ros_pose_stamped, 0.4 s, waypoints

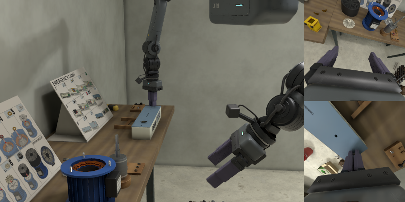R 96 -604 896, 0 0 -100, 40 -92 0, 7. L 466 464 1012, 54 -48 -69, -58 -81 11, 94. Base. Camera 974 1170 1383, -43 -87 -23, -90 44 -2
right_pose: {position: {x: 0.0958, y: -0.6041, z: 0.8964}, orientation: {x: 0.979, y: 0.203, z: -0.002, w: 0.001}}
right_gripper: {position: 0.0074}
left_pose: {position: {x: 0.4658, y: 0.4637, z: 1.0119}, orientation: {x: 0.881, y: -0.263, z: 0.357, w: 0.166}}
left_gripper: {position: 0.0940}
base: {forward: 0.0000, left: 0.0000, turn_left: 0.000}

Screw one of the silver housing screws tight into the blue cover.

right_pose: {position: {x: 0.0957, y: -0.6041, z: 0.8965}, orientation: {x: 0.961, y: -0.276, z: -0.002, w: 0.000}}
right_gripper: {position: 0.0004}
left_pose: {position: {x: 0.4660, y: 0.4638, z: 1.0118}, orientation: {x: 0.881, y: -0.263, z: 0.357, w: 0.166}}
